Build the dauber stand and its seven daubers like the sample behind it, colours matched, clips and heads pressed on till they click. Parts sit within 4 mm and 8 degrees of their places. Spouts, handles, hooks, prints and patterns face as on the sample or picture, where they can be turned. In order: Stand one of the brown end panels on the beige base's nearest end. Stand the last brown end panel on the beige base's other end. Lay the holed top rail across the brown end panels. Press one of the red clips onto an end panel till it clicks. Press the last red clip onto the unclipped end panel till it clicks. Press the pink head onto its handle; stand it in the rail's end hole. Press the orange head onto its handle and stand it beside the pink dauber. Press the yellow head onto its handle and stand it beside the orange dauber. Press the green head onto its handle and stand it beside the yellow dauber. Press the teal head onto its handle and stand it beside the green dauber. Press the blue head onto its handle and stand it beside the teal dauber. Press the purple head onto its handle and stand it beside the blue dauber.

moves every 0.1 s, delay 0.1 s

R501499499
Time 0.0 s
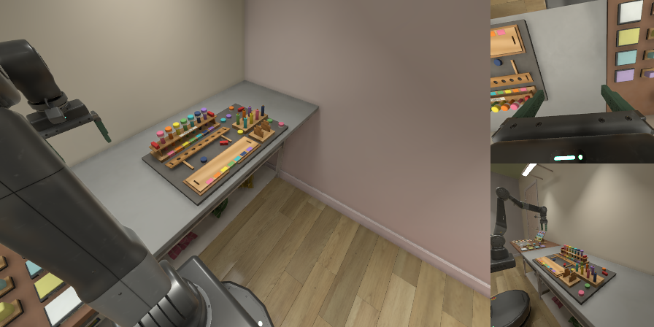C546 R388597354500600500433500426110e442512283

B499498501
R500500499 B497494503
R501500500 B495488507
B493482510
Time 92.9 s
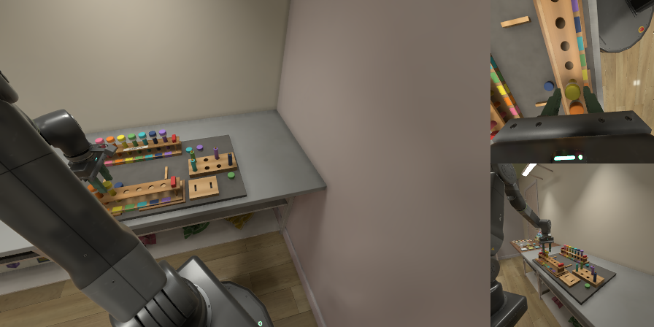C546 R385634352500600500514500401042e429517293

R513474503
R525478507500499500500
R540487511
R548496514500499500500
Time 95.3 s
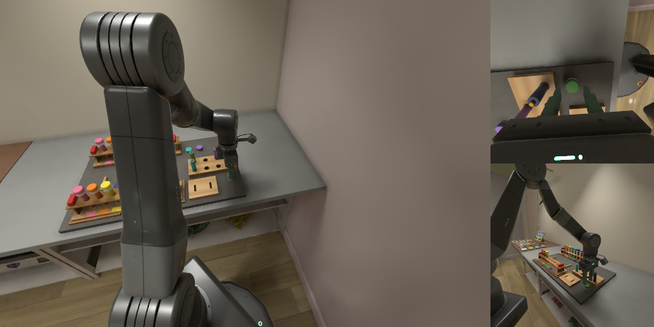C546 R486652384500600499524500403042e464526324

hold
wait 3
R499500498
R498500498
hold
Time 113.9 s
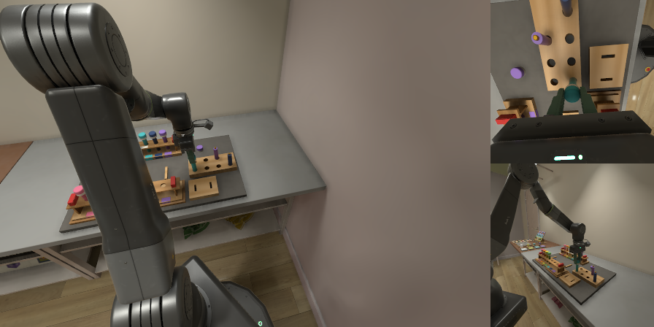C546 R448641390500600501525501403029e447523319

hold
R499501498
R499491498
R499473498
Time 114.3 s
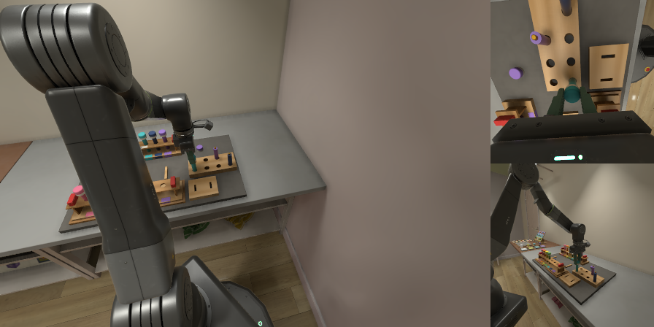C546 R448640389500600500525500403028e448523317

R498459497
R489460491
R479467483
R469476476
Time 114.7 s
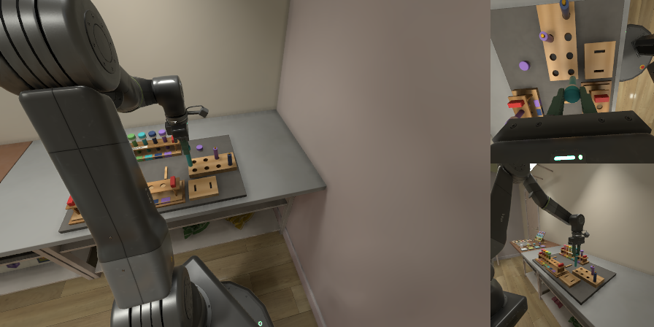C546 R443624386500600501525501403028e448517306

R462485471500499500500
R459491468
R458495468
R458499468499499500500
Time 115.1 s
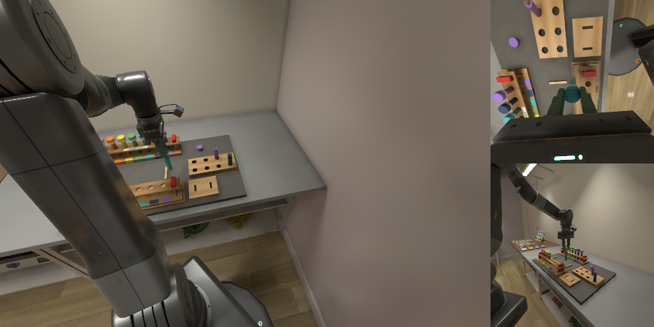C546 R426619373500600501526501403028e446514295

R458502469
R461504471500499501500
R466505474
R476506481
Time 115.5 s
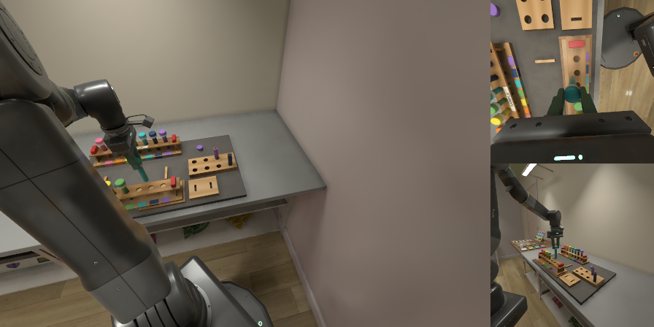C546 R409621360500600500527500404028e442513289

R486506489
R495504495
hold
R500500499
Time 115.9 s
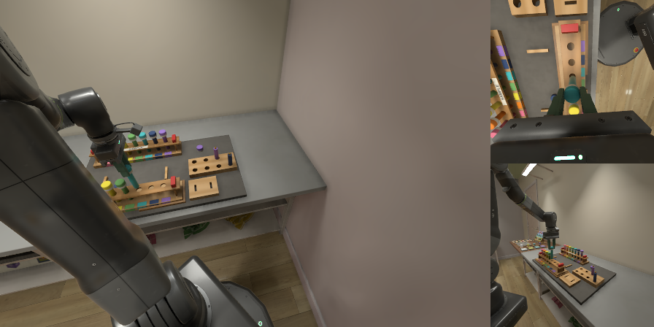C546 R405623357500600500527500404028e441513288

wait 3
R501500500
R501500501
hold
hold
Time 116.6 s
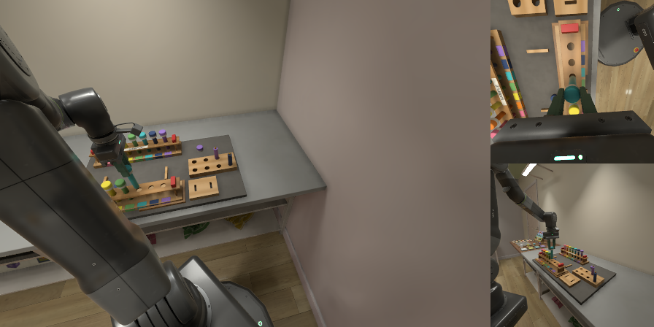C546 R405623357500600500527500404028e441513289

hold
R501505499
R501509499
R500510500
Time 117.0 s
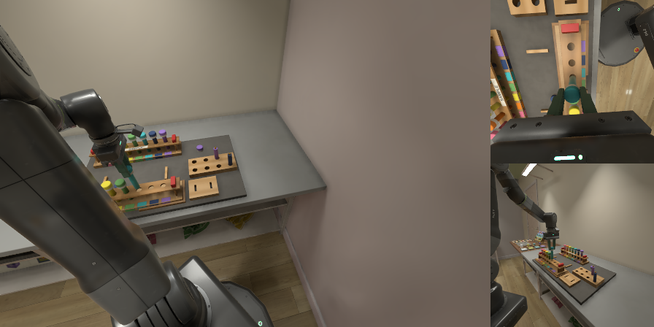C546 R405625357500600500527500404028e440513290

R500511500
R500513499
R501516499
R501517499
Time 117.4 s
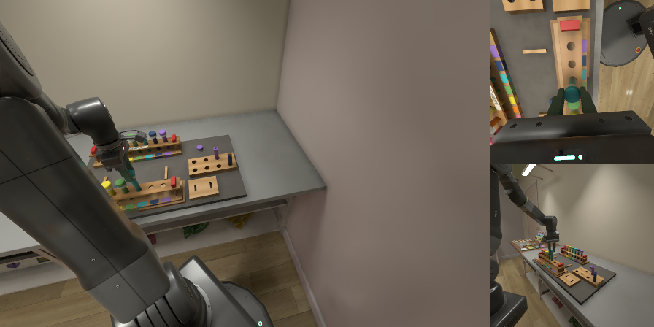C546 R405631357500600500527500404028e438515293

R500517500
R500513499
R500508499
R501503499
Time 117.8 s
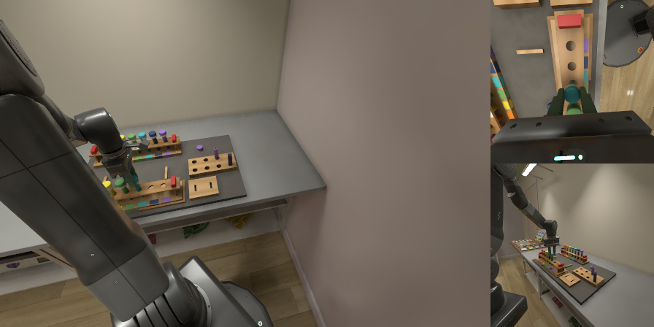C546 R405637357500600500527500404028e435516296

hold
hold
hold
R500500500500500500514
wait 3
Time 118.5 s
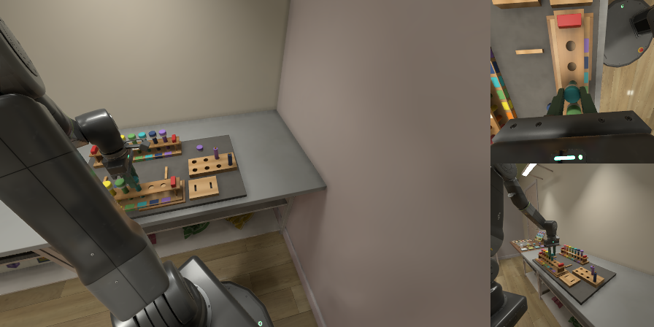C546 R405637357500600500527500404034e435516296

hold
hold
R501494499
R501486499
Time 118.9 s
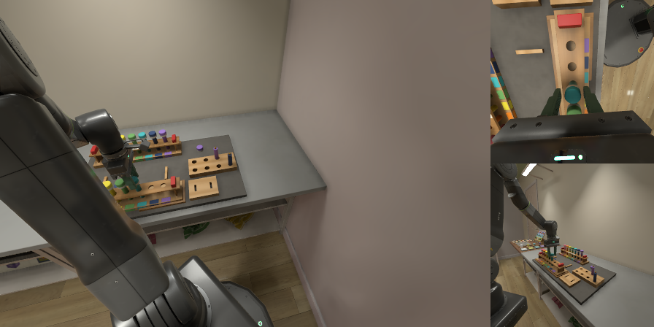C546 R405637357500600500527500404042e436516295

R499473499500501500500
R497458500500504500500
R494457502500508500500
R491469503500513500500
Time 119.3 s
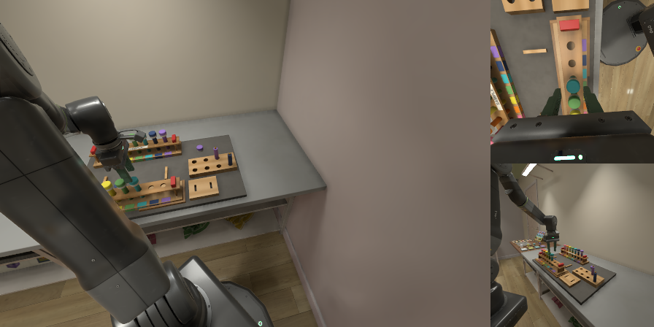C546 R405626358500600500525500403042e440514290

R488484505500516500500
R487495505500518500500
R486503505499519500500
R486508506499519500500
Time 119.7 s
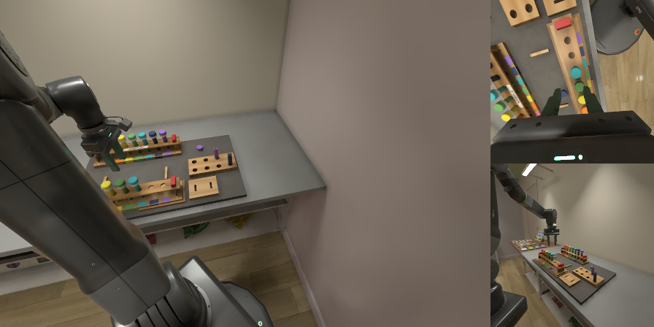C546 R400617360500600501502501400042e440513289

R487511506500518500500
R487513505501518500500
R487515505500518500500
R486518505500518500500
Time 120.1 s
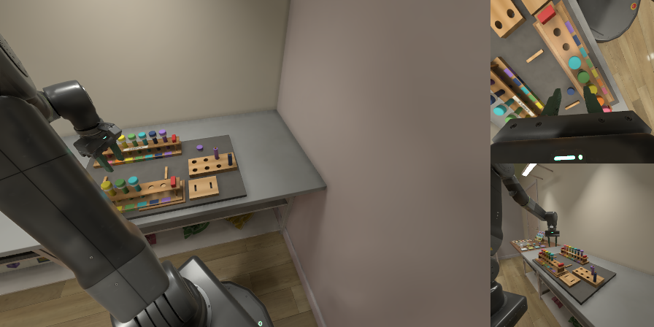C546 R393622363500600500470500405042e433517295

R486519505500519500500
R487520505500519500500
R487521505500518500500
R487522505501518501500
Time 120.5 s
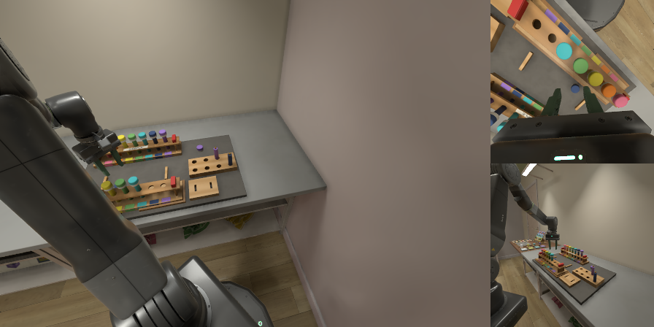C546 R387631365501600500444500417042e426521301

R487523505501518501500
R487525505500518500500
R487526505500518500500
R488525505500517500500
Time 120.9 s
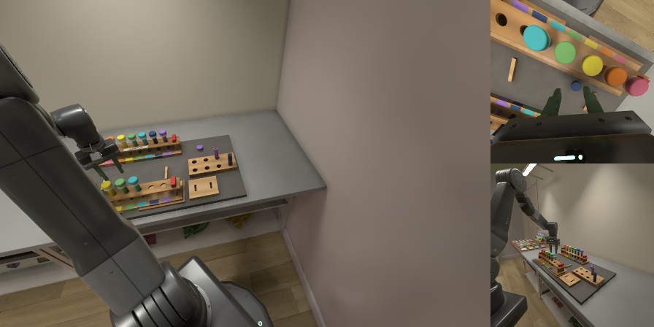C546 R380643368501600500423500436042e418527308

R491522504500514501500
R494516502500509501500
R497509500501504500500
hold
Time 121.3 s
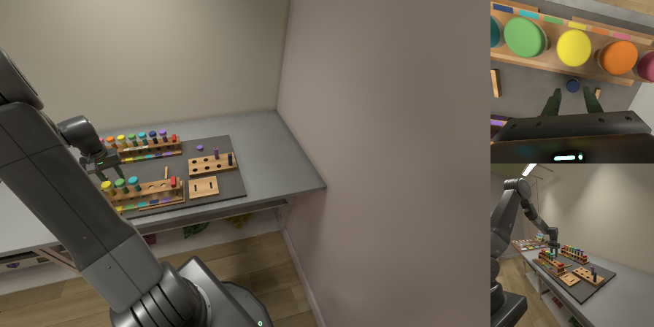C546 R377651369500600500413500451042e413531311

R500500500500500500500
R501499500
hold
hold
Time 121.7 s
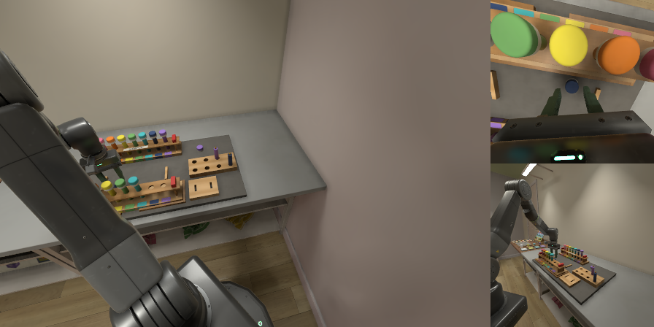C546 R377652369500600500413500451042e413531311

R500507499
R501515500
R501518500
R501516499
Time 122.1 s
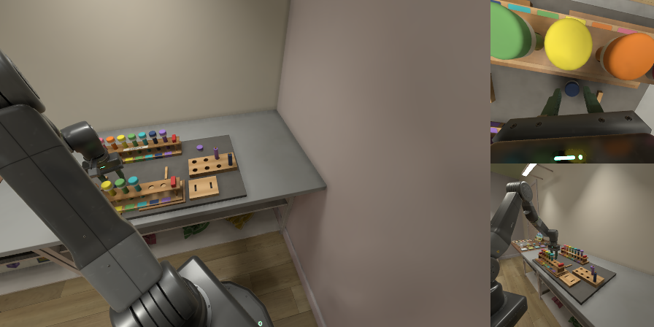C546 R377657370501600500413500451042e411533314

R500510499
hold
hold
hold
R501499499
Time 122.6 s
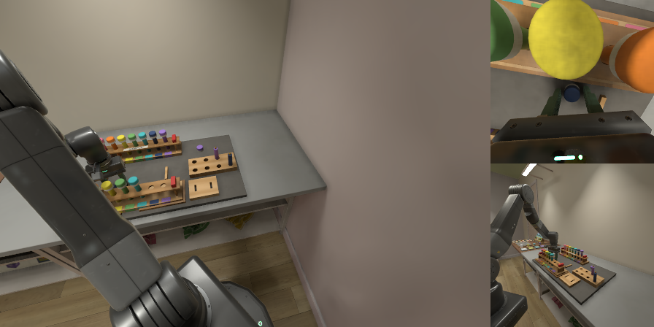C546 R377660369500600500413500451042e410534315

hold
R501499499
R501499499
R501499499
hold
hold
R501499499500500500476
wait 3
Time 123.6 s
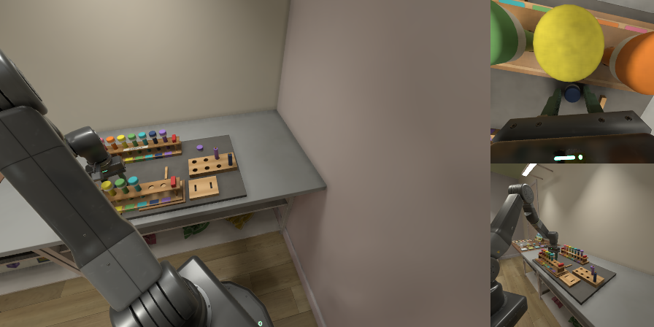C546 R377660369500600500413500451030e410534314

hold
hold
R500495500
R501487500
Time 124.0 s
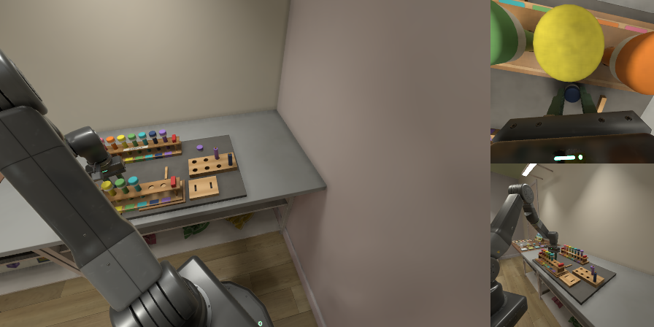C546 R377659369500600500413500451029e410534314

R509478501
R522471504500498500500
R534470508500496500500
R543475511500496500500
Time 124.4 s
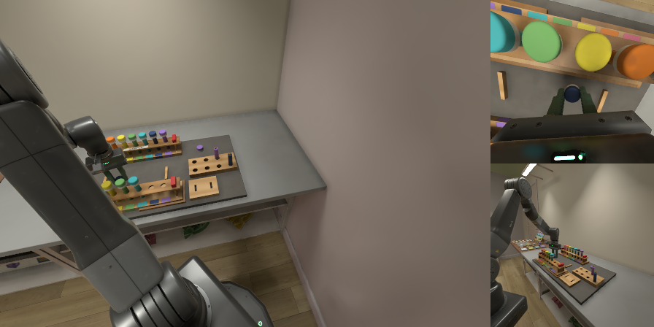C546 R385648372500600500414500449029e419528311

R547480512500496500500
R549484512500495500500
R549487512500495500500
R550490511500495499500
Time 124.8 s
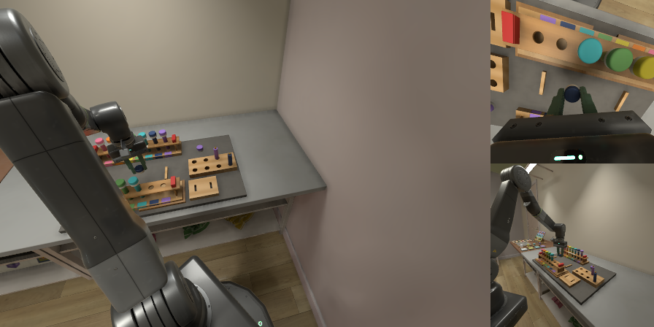C546 R406641377499600500418499443029e431523310

R550491511500495499500
R550492512501495500500
R550492513501495500500
R551493512500495499500
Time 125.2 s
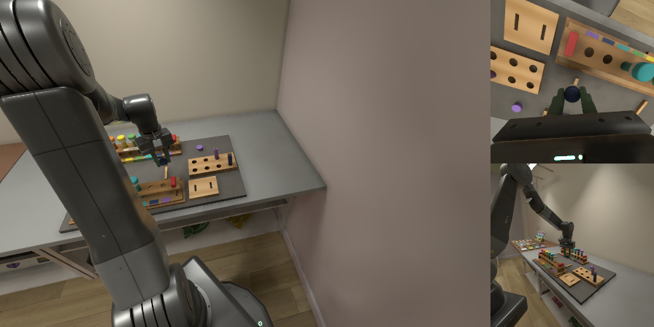C546 R428637383499600500423499436029e441521312

R551495512500495499500
R550496512500495499500
R550496512500495499500
R550497512500495500500
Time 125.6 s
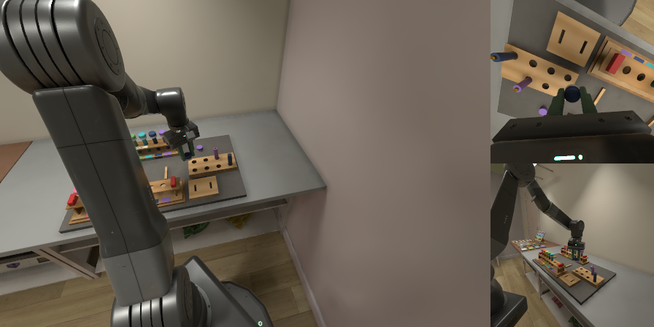C546 R448636388500600500427500431029e447521314

R550497512501495500500
R550498511501495499500
R549499511500496499500
R545501511500496500500
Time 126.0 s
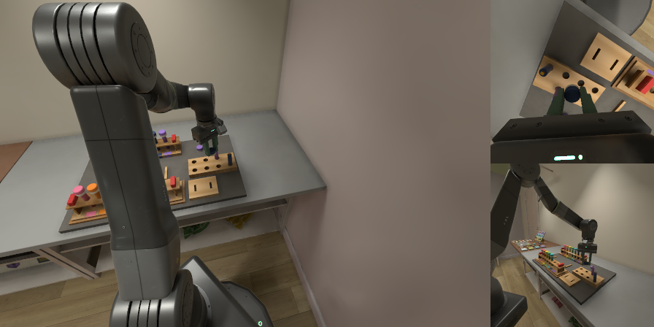C546 R470635394500600500433500426029e456523319

R536502508500496500500
R523503505
R512502502501499499500
R504501500
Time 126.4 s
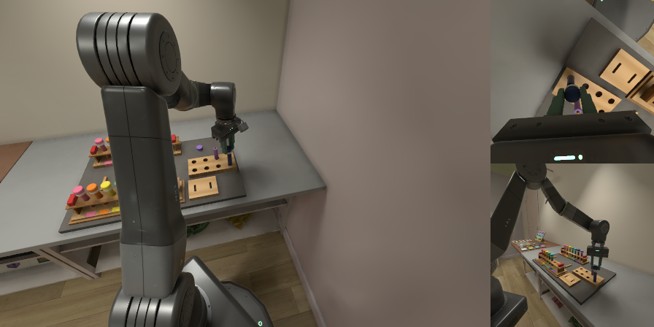C546 R484636398500600500437500423029e463526324

hold
hold
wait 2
R498499499
hold
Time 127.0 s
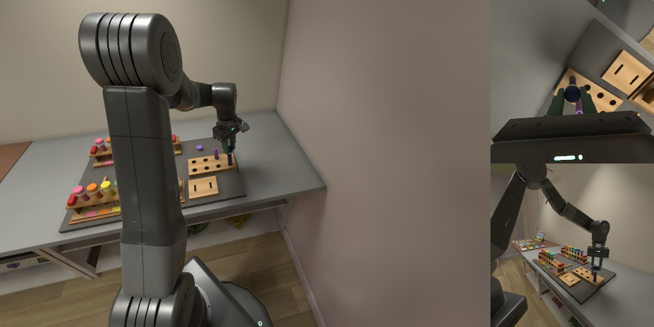C546 R484636398500600500437500423029e463526324

hold
hold
R500502499
R500505498
R500506498
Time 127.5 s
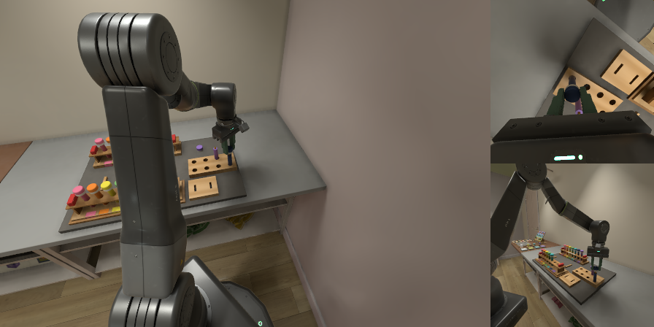C546 R484637398500600500437500423029e463526324

R500506499
R500507500
R499509499
R499512499
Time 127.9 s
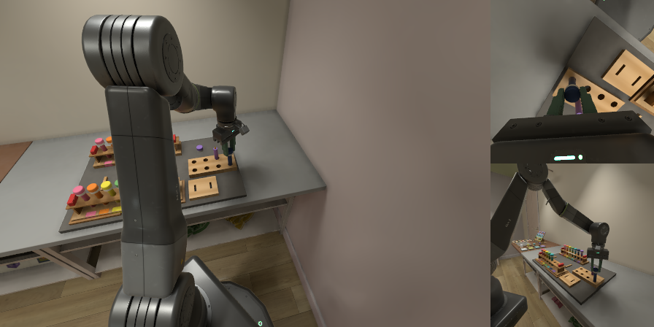C546 R484639398500600501437501423029e463527326

R499515498
R500515498
R500513499
hold
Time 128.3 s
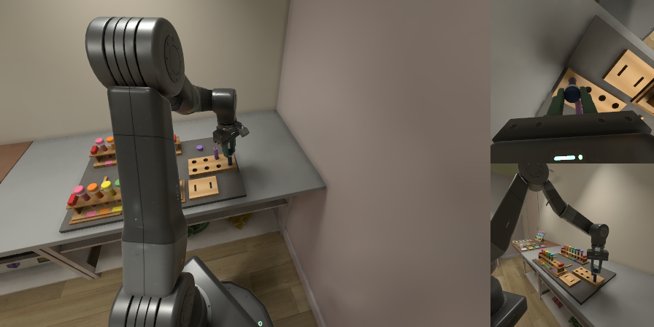C546 R485641399500600501437501423029e463527327

R499513498
hold
hold
R499504499
R499493498
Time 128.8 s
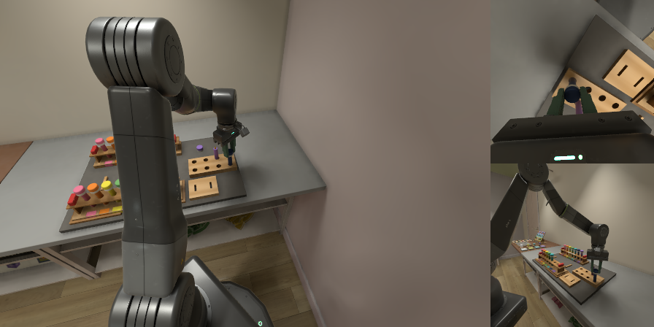C546 R484641398500600501437501423029e463527326

R499474498
R497456497
R487455492500499500500
R476463486500497500500
